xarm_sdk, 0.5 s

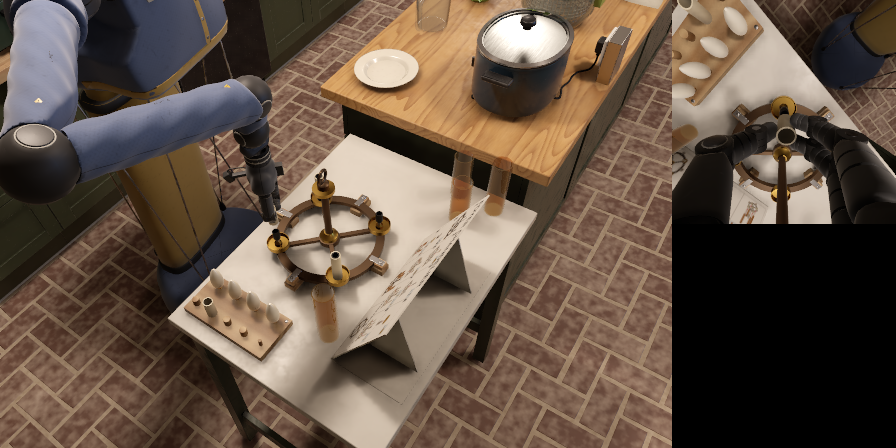R 527 -256 170, -1 2 -100, -58 81 2, 13, tips 0 -19 176, 15 17 178, -15 17 177. Base. Camera 1180 -1000 1255, -34 54 -77, 88 46 -7
arm.set_servo_cartesian([527.0, -256.3, 170.3, 179.0, 0.3, -144.6])
arm.set_gripper_position(75)
arm.move_thumb(0.0, -19.0, 175.7)
arm.move_index(15.2, 16.7, 177.8)
arm.move_middle(-15.2, 17.0, 177.4)
base.move(0.0, 0.0, 0.0)

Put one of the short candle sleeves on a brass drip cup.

arm.set_servo_cartesian([527.1, -257.5, 147.8, 179.0, 0.3, -144.5])
arm.set_gripper_position(0)
arm.move_thumb(0.0, -9.4, 172.4)
arm.move_index(15.2, 9.3, 175.2)
arm.move_middle(-15.2, 9.9, 175.3)
